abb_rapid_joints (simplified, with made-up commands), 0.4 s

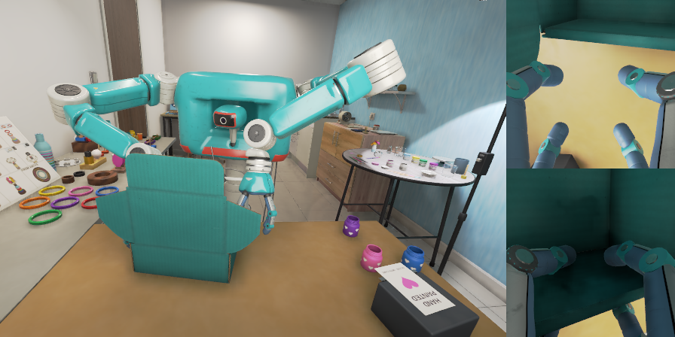R joints 72 46 -91 109 -134 57 -45, 477 -132 50, 42 17 -89, 71 -68 21, 38, tips 0 -25 123, 24 0 123, 0 26 123, -26 0 123. L joints 100 43 -109 115 -111 60 -31, 447 137 121, 33 4 -94, -61 -75 -24, 63, tips 0 39 123, 38 0 123, 0 -38 123, -40 0 123. Torso joints 439. Base. Camera 919 182 425, -94 -11 -32, -14 99 6
T_ROB_R: MoveAbsJ [72.0,46.0,-91.3,108.8,-134.3,57.3,-45.3], v10, fine, tool0;
T_ROB_R: g_MoveTo 37.8;
T_ROB_R: Set_thumb [0.0,-25.5,122.6];
T_ROB_R: Set_index [24.3,0.0,122.8];
T_ROB_R: Set_middle [0.0,25.7,123.0];
T_ROB_R: Set_ring [-26.0,0.0,122.9];
T_ROB_L: MoveAbsJ [99.9,42.6,-108.7,114.8,-111.3,59.6,-30.5], v10, fine, tool0;
T_ROB_L: g_MoveTo 63.5;
T_ROB_L: Set_thumb [0.0,38.6,123.2];
T_ROB_L: Set_index [38.3,0.0,123.3];
T_ROB_L: Set_middle [0.0,-38.2,123.2];
T_ROB_L: Set_ring [-39.6,0.0,123.3];
Set_torso [439.2];
Set_base [0.0,0.0,0.0];

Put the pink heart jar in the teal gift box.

T_ROB_R: MoveAbsJ [73.0,57.7,-80.6,117.0,-120.1,55.2,-33.7], v300, fine, tool0;
T_ROB_R: g_MoveTo 44.6;
T_ROB_R: Set_thumb [0.0,-28.5,122.5];
T_ROB_R: Set_index [28.7,0.0,122.8];
T_ROB_R: Set_middle [0.0,29.0,123.0];
T_ROB_R: Set_ring [-28.8,0.0,122.8];
T_ROB_L: MoveAbsJ [97.4,64.4,-114.2,123.9,-111.5,50.0,-44.7], v300, fine, tool0;
T_ROB_L: g_MoveTo 63.7;
T_ROB_L: Set_thumb [0.0,38.3,123.1];
T_ROB_L: Set_index [38.4,0.0,123.2];
T_ROB_L: Set_middle [0.0,-38.4,123.2];
T_ROB_L: Set_ring [-38.6,0.0,123.3];
Set_torso [440.1];
